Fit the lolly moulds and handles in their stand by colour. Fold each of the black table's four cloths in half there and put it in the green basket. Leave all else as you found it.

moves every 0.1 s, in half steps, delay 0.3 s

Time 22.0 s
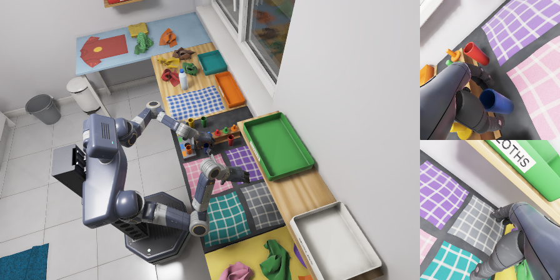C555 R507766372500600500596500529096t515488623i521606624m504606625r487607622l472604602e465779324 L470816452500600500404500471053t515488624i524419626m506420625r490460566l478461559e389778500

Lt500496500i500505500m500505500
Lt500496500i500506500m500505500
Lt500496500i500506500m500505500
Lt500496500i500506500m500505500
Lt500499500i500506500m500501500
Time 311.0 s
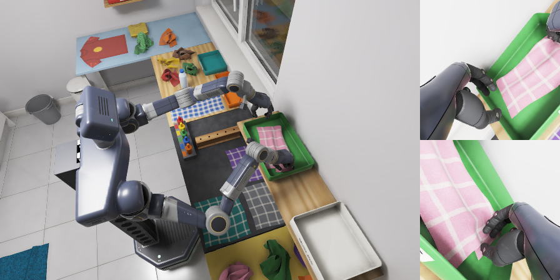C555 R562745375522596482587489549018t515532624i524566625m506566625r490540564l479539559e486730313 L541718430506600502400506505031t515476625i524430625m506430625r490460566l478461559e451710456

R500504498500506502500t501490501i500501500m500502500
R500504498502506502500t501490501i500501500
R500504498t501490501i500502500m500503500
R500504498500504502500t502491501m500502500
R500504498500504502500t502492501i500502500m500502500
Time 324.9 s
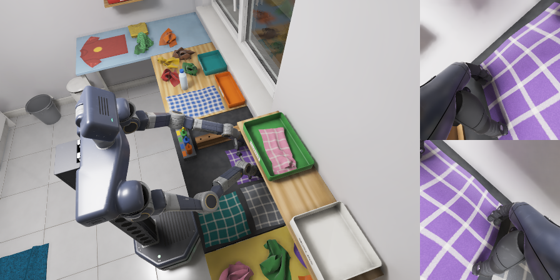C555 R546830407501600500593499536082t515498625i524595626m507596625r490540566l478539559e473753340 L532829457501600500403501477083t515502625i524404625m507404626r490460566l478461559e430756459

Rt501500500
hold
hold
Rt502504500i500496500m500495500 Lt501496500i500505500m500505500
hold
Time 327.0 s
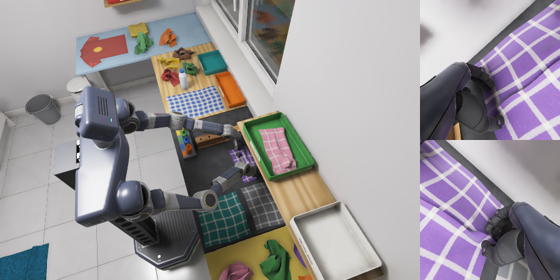C555 R546831408501600501593498536007t517543618i522565623m506565622r490540562l479540556e472754341 L532831457501600500403501477032t515473623i523426625m506427624r490460564l479461557e431756458

Rt499486501i500500501 Lt498509505m500500502r500500497l500500498
Rt500486501i500496500 Lt499509504i501499501l500500498
Rt500487500 Lt499506503m500500502r500499497l500500498
Rt500488500 Lt499505502r500499499l500499499
Rt500501500i500495500m500495500 Lt499506502m500499501
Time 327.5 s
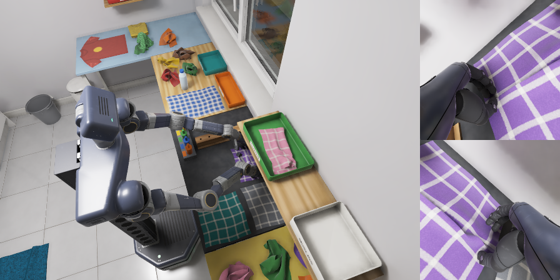C555 R546831408502600501593498536049t515518624i524584626m506580625r490540565l479539559e473754340 L532831457501600500403501477009t516460620i523435624m506436623r490460560l479460554e431756458

Rt500504500 Lt499510502i500496501m500495501r500500503l500500503
Rt500505500i500495500 Lt500515502i500492501m500491501l500501503
Rt500506500i499497500m500498500 Lt500515501i501491501m500490501r500501507l501502504
Rt501520497i499491499m500492498r500501498l500500498 Lt500514500i501492500m500491500l501502503
Rt500504500i500498500m500498500r500501500l501500500 Lt500512500i500496500m500494500l500501503
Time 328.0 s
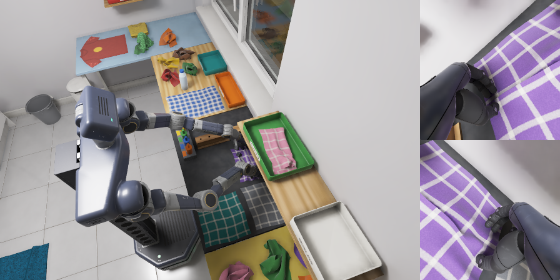C555 R546831408501600501593498536048t515514624i524578626m506577625r490540566l479539560e472754340 L532831457501600500403501477017t515466623i523434625m506435625r491459559l479459553e431756458

Rt501516497i500492498m500493498r500501499l500500498 Lt500510500i500499500m500495500
Rt500497500i500504500m500505501r500500502l500500501 Lt500508500
Rt500501500i500499500m500500501r500500501 Lt500497501i500505500m500503501l500499501
Rt501511499i500496500m500496500r500500499l501500500 Li500505500
Rt502525494i499487498m499487497r500500497l501500497 Lm500504500
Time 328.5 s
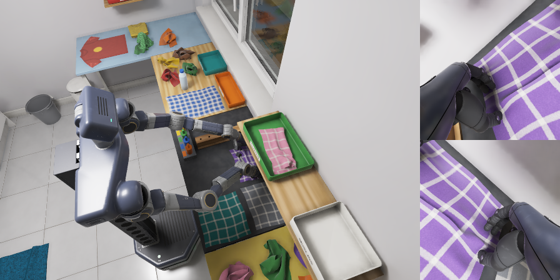C555 R546831408501600501593499536035t515521624i524571625m506571624r490541565l479539559e472754340 L532831457501600500403501477042t515481624i524425625m506424625r491460566l479462558e431756458

Rt503533489i498484496m499484494 Lt500494500m500506500
Rt503525491i499488497m500488496r500500497 Lt501492499i500503500m500504499
Rt500506499i500494499m500495499r500500497l501500498 Lt502478495i499510498m500509497r499499498l500500498
Rt499498502i500498500m500498501l501501498 Lt503466489i498516495m499514494r500500497l501500497
Rt499495503i500499501m500499501r500500497l500501498 Lt503469489i498515495m499514495
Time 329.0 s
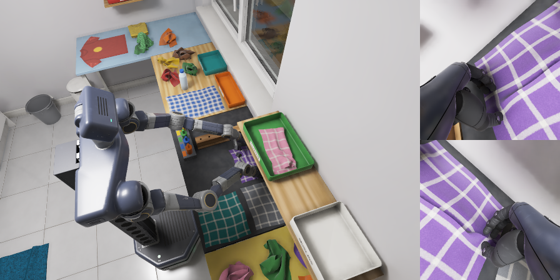C555 R546831407501600501593498536004t516542619i523560623m506561622r490540563l479539557e472754341 L532831457501600500403501477038t515482625i524430625m506427625r491460566l479461559e431756458

Rt499495503i500500501r500500499l500500499 Lt502480492i499512497m500511497r500500497l501499497
R496500496t499492503i500502501m500502501r500500502l500499502 Li499509498m500507499r500500497
Rt499490503i501505501m500504502r500500502l500499504 Lt501488496m500506499l500500498
Rt499490502i501506501m500505502r499501504 Lt500492498i499509498r500500497l500500498
Rt499497502i501500501m500498501r500500505l500500504 Lt500491497i499510497m500505499l500500498
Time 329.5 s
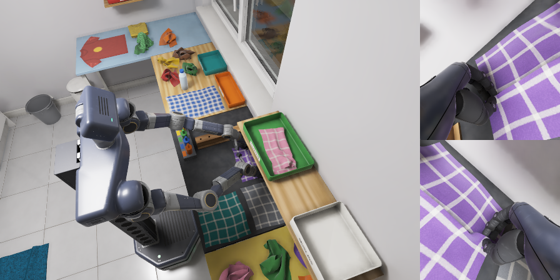C555 R546831408502600501593498536004t516540621i523558624m506560623r490540560l479540554e472754340 L532831457501600500403501477000t517455618i522442622m506442621r490460563l479460556e431756458

Rt500507499i500496499m500496499r500500503l500500501 Lt501484493i498515495m500509497r500499497l500499498
Rt502520493i498490497m500491496r500500499l500501498 Lt501485493i498514495l500499498
Rt504530486i497485494m499486493r500500497l501500497 Lt500486494m500507497
Rt503525488r500500497l501501497 Lt500490496i498511496m500505498r499499499
Rt502522490i499489496m500490496r500500497l501501498 Lt499495499i498509498m500503500r499499499l500499499
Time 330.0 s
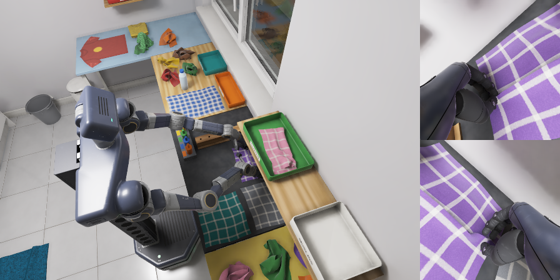C555 R546831408502600501593498536010t516535623i524560625m506561625r490540565l479539559e472754340 L532831457501600500403501477000t518455620i523442624m506445622r490460559l479460553e431756458

Rt503523489i499488496r500500497l501501498 Lt500487495i497513496m499507498
Rt503524488i498487495m500488495r500500497l500500498 Lt501480490i497517493m499510495r500498499
Rt503525488i498486495r500500497l500500498 Lt501478489i497518493m499511495
Rt502525487m498487494l500500498 L496502500
Rt503526487r500501498l500501498 Lt501479489
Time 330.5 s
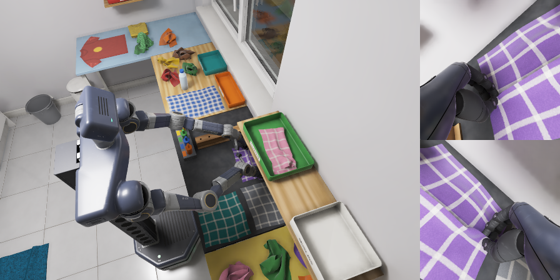C555 R546831407502600501593498536000t517542622i524557624m507558623r490540561l479540555e472754340 L532831457502600500403502477000t518456621i523443625m506446623r490458557l478458551e431756458

Lt501479489i495518493m500509496
Ri496486494m500487494r499501498l500501499 Li495519492
Rr499501499l500501499 Lt501478489
Lm501508495
Ri498485494r500502499 Li492514494m501508495
